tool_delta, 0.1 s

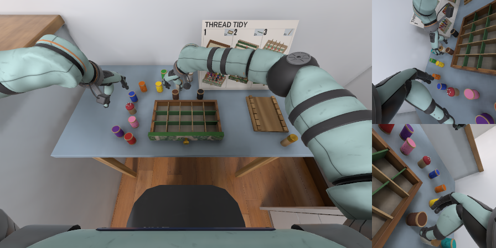R -54 452 472, 15 97 21, -96 8 28, 46, tips 13 10 104, 18 69 105, 3 69 105. L -235 340 318, -26 97 2, -39 -8 -92, 81, tips 13 10 103, 18 -89 104, 3 -89 105. Base. Head 0 52. Camera 532, 0 86 51, 100 0 0

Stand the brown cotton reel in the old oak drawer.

R501501505500500500501t500500500i500500500m500500500 L502500505500500501498t500494501i500506501m500506500 B500500500
